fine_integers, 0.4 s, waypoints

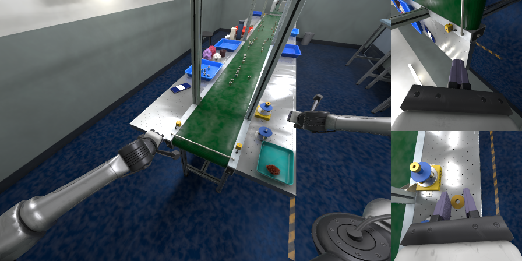R 288 -749 116, 44 -65 -62, -83 -56 -1, 29. L 571 -124 149, 56 -55 -62, -11 69 -71, 0. Base. Head -38 50. Camera 220 -47 591, 50 -40 -77, -62 -79 0
28753,-74896,11646,22129,-11845,10794,2888,57123,-12385,14880,-4481,24063,-9711,0,0,0,0,-6650,8742

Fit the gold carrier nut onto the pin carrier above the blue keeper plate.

28258,-74112,11915,22130,-11841,10784,0,57164,-12434,14880,-4483,24055,-9709,6,1,3,1,-6638,8740
